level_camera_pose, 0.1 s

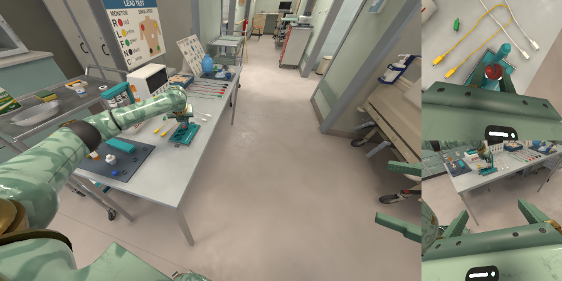R 318 235 113, -61 45 66, 66 -17 73, 110. L -137 409 573, -7 81 58, 100 1 10, 31. Base. Camera 492, 0 70 71, 100 0 0
R579559278439545566566483573110 L466602393493581558600501510031 B500500500

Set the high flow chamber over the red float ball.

L466603394494585553600501510000
